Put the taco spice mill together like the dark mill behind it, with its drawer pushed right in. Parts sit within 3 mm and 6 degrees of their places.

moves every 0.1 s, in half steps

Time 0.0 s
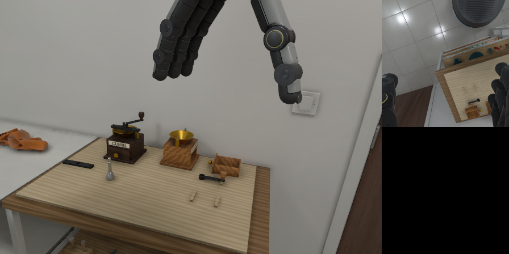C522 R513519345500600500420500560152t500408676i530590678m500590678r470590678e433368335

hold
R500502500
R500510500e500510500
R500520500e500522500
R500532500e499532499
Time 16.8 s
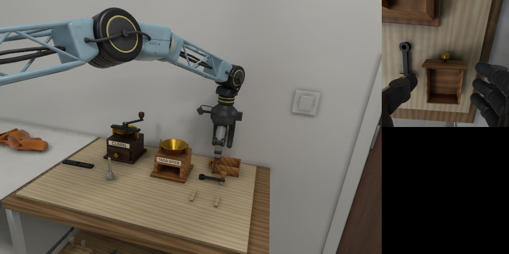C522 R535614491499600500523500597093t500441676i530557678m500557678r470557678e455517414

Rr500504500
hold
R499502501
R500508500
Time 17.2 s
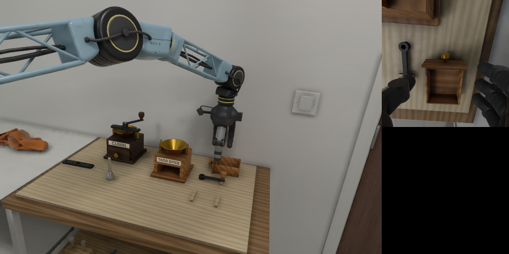C522 R535615491500600500523500597100t500437676i530560678m500560678r470560678e455516413

R500516500
R500532500
R501546499
R500554497
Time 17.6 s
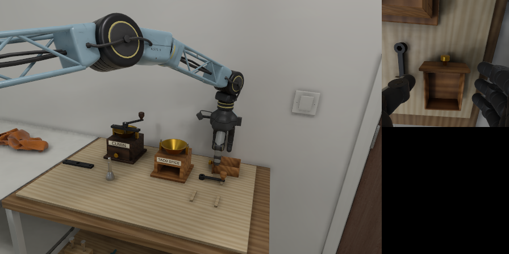C522 R535621491500600500523500597100t500437676i530560678m500560678r470560678e456520414

R500550500
R500538500
R500528500
hold
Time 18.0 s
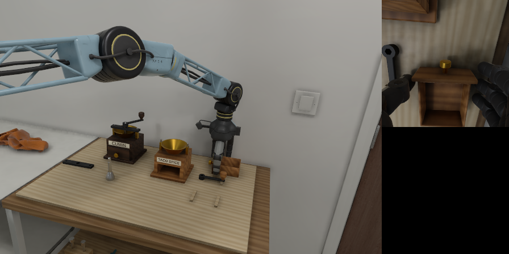C522 R535629491500600500523500597100t500437676i530560678m500560678r470560678e456526414

R499504499
hold
Rt500504500i500498500m500498500r500498500
Rt500508500i500495500m500495500r500495500
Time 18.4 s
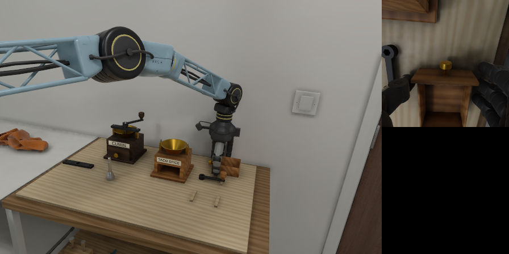C522 R535630491500600500523500597099t500438676i530560678m500560678r470560678e456526414

Rt500511500i500491500m500491500r500491500
Rt500510500i500489500m500489500r500489500
Ri500489500m500489500r500489500
Rt500505500i500495500m500495500r500495500
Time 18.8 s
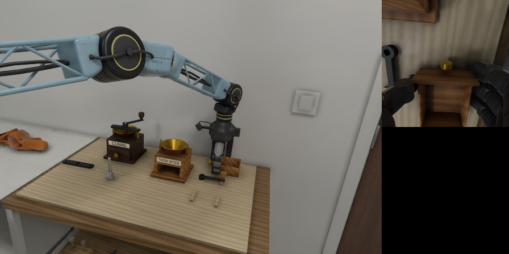C522 R535630491500600500523500597079t500447676i530548678m500549678r470549678e456526414

Rt500498500i500495500m500501500r500501500
Rt500504500i500498500m500498500r500498500
Rt500516498i500492499m500491499r500491499
Rt500528495i500488498m500485498r500485498
Rt500530494i500487498m500483498r500483498
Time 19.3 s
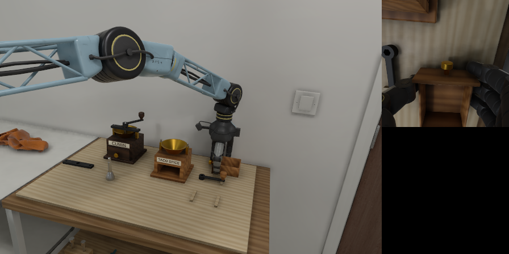C522 R535630491500600500523500597076t500450676i530540677m500550678r470549678e456526414

Rt500531493i500488498m500479497r500480497
Rm500477497r500478497
Rt500529494
Rt500527494i500500501m500478497r500479497
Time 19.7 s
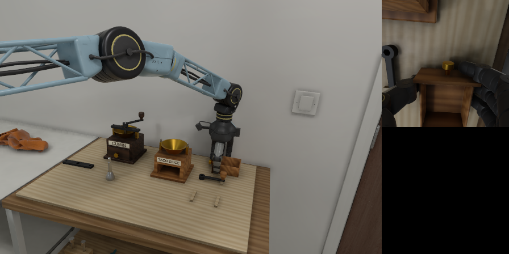C522 R535630491500600500523500597075t500452675i530529675m500550678r470550678e456526414

R500496500t500525496i500502501m500480498r500480498
R499486499499498499500t500524496r500481498
R494472494499494499500t500523496i500502500m500481498
R485448487500488500500t500522496r500482498
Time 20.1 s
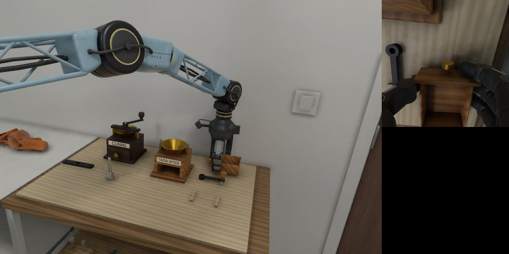C522 R535626490500600500520500598076t500452675i530531676m500550678r470550678e456523414

R475428477500480500500
R465414467500470500500t500523496r500481498e460376497
R456412459500464500500
R452414454499460501500
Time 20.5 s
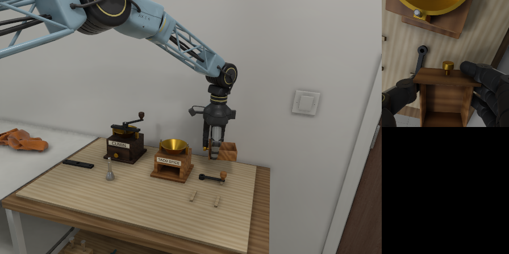C522 R527610483501600501498499600076t500452675i530532676m500550678r470550678e449498413

R448414450497458500500
R445418447497454500500
R439420445499452501500
R438426440497448503500
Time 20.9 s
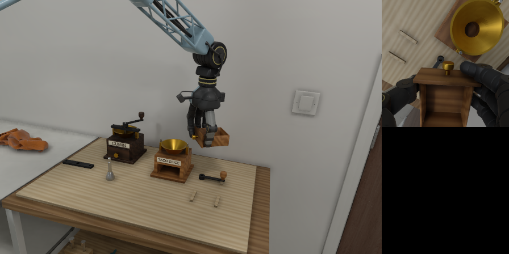C522 R515594472501600501466500594076t500452675i530532676m500550678r470550678e441473404

R438432437497446503500
R432442435496442501500
R427452432497440500500
R424472429497438503500
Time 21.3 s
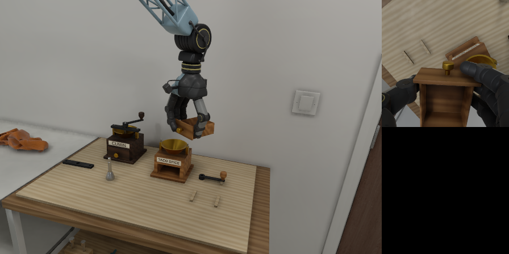C522 R503583461501600500435501576076t500452675i530532676m500550678r470550678e433453392

R424494426497436503500e473438445
R432530432497440503500e485462462
R438560443499448501500
R454586456499460501500
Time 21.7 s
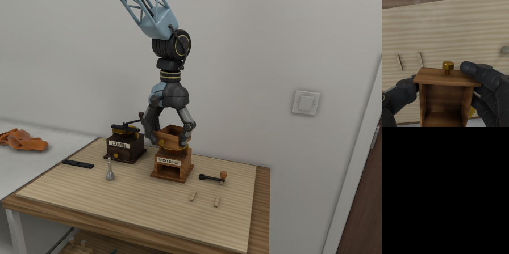C522 R487590446501600499408501539076t500452675i530532676m500550678r470550678e430444383

R465598467499472501500
R478606477499482501500
R483606486499488501500
R490598490499492501500
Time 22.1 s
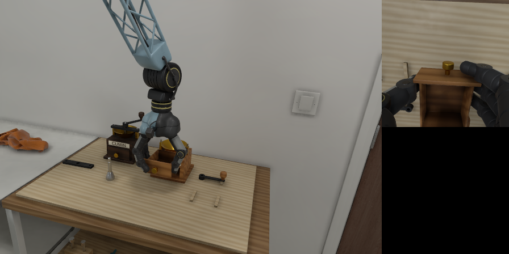C522 R482612441500600498404501526076t500452675i530532676m500550678r470550678e436451387

R494586494
R497568497503498500500e520540528
R499552499e513532521
R500530503e508520514
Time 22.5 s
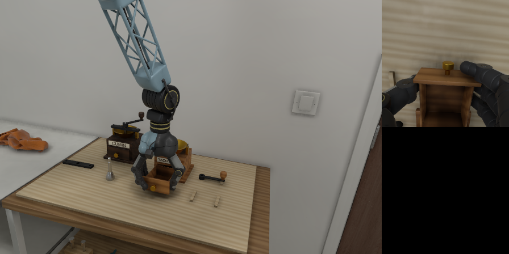C522 R482625441500600498403500525076t500452675i530532676m500550678r470550678e440460393

R503510506500500500500e504510507
R501498507e500502503
hold
hold
hold
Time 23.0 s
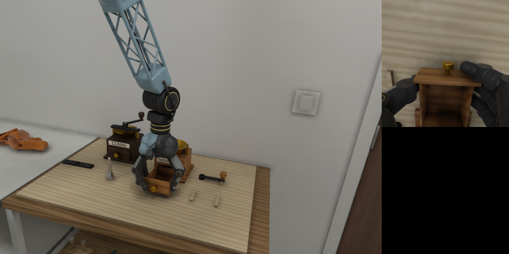C522 R482626442500600498403500525076t500452675i530532676m500550678r470550678e441461394

R503500506
R506502511500498500500
R507502518501496501500
R506502523
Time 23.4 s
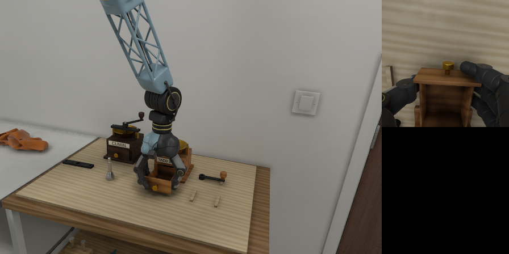C522 R483626445499600499403499523076t500452675i530532676m500550678r470550678e442462395

R507500527
R508500534
R508500537
R508500534
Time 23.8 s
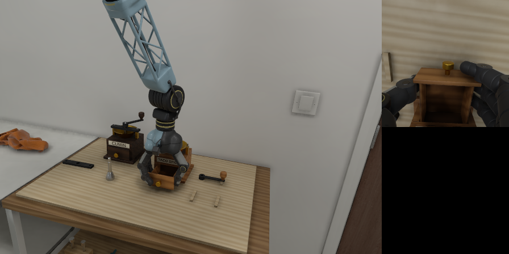C522 R484626451499600499403499523076t500452675i530532676m500550678r470550678e442465397

R507498527
R506498520
R503498511
hold
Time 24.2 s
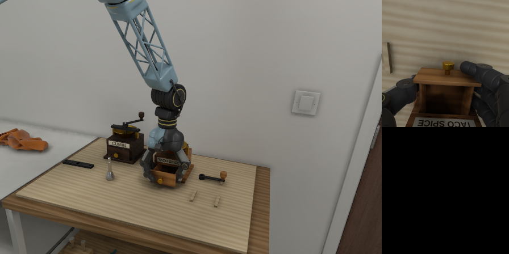C522 R486626455499600499403499523076t500452675i530532676m500550678r470550678e442467399

R500500500
hold
Rt500518497m500485498r500485498
Rt500506500m500495500r500495500
Rt500499500m500501500r500501500
Ri500501500
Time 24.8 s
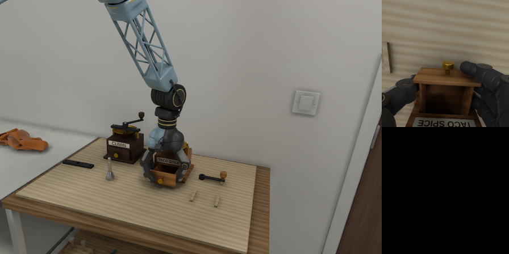C522 R486626455499600499403499523077t500451676i530532676m500551678r470550678e442467399

Ri500502500m500501500r500501500
Rt500499500
Rt500498500i500504500m500503500r500503500
Rt500493500i500510501m500507500r500507500
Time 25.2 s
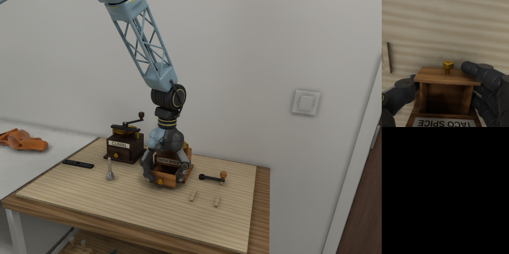C522 R486626455499600499403499523081t500449676i530534676m500553678r470552678e442467399

Rt500490500i500517501m500509500r500509500
Rt500489500i500522502m500510500r500510500
Rt500493500i500518501m500506500r500506500
Rm500502500r500502500
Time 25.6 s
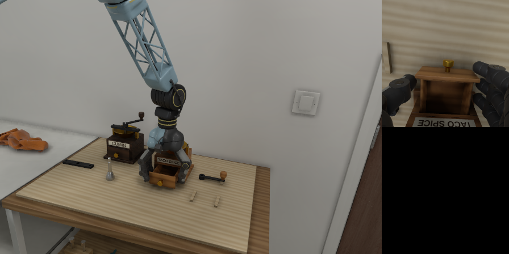C522 R486626455499600499403499523102t500439676i530555678m500563678r470563678e442467399

R499500499i500505500m500499500r500499500
R497500489m500498500r500498500
R493500479m500497500
R487500465
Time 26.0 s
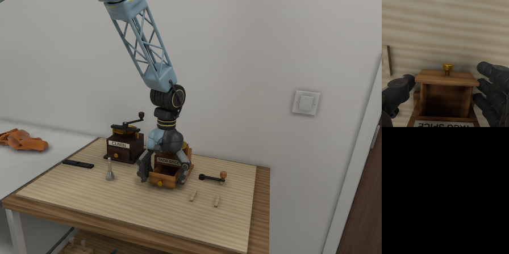C522 R485626454499600499403499523101t500438676i530560678m500562678r470562678e442466398

R478500457
R465500462
R451502473500502500500
R445502487501502499500
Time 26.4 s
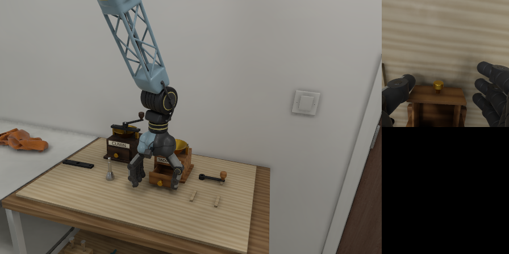C522 R478627446499600499403499524100t500438676i530560678m500561678r470561678e440462395

R443502497
R450502510
R463502522
R483502534500502500500e481508521
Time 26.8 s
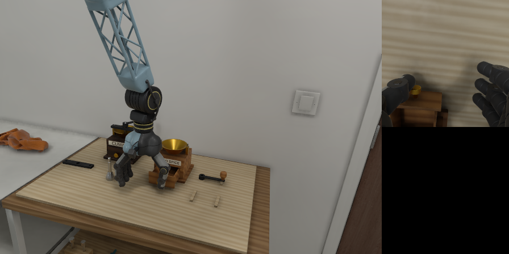C522 R468627447500600500403500524100t500437676i530560678m500561678r470561678e435460398

R498500538e489512520
R505498542e494516517
R508500542e500518514
R510500535t500502501e501516513
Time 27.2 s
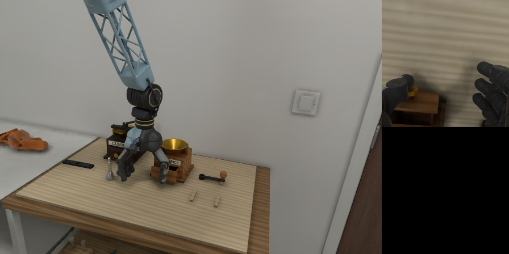C522 R469627455500600500403500525102t500436676i530560678m500561678r470561678e433463401

R508498528t500503501
R507498521
R506500517t500502500
R504500516
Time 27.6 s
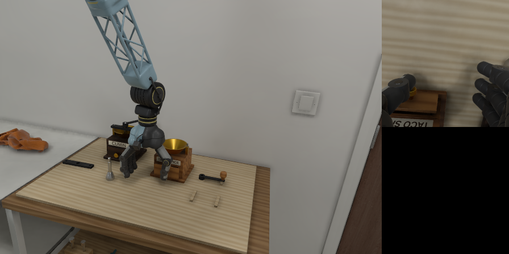C522 R470627460500600500403500525100t500438676i530560678m500561678r470561678e433465403

R503500514
R503500509
Rt500499500
R500498494
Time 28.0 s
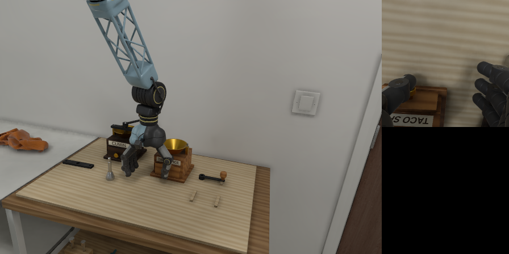C522 R471627462500600500403500525099t500439676i530560678m500561678r470561678e433466404

R496498487
R496498482
R496500482
hold
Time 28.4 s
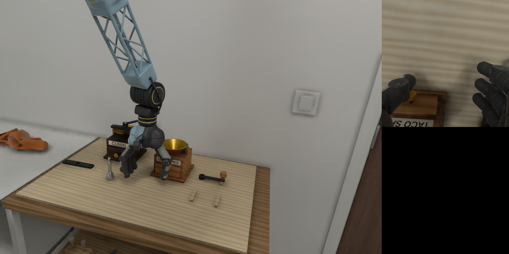C522 R470627459500600500403500525099t500438676i530560678m500561678r470561678e433464402

hold
hold
R500486500
R501470499
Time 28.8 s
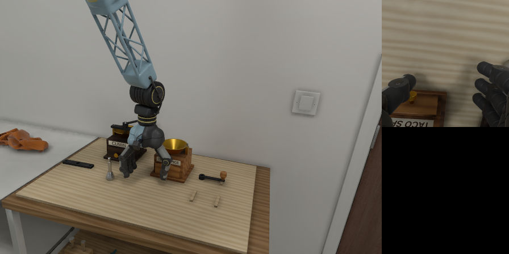C522 R470625459500600500403500525099t500438676i530560678m500561678r470561678e433464402

R501446499
R499434499
R497440500
R500458500
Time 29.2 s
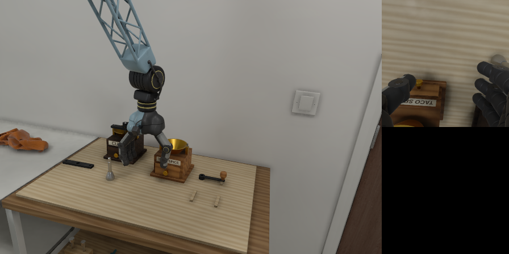C522 R470613458500600500403500525099t500438676i530560678m500561678r470561678e430456397

R501480501
hold
hold
R500500500t500499500i500501500
Rt500494501i500510500m500504501r500509500
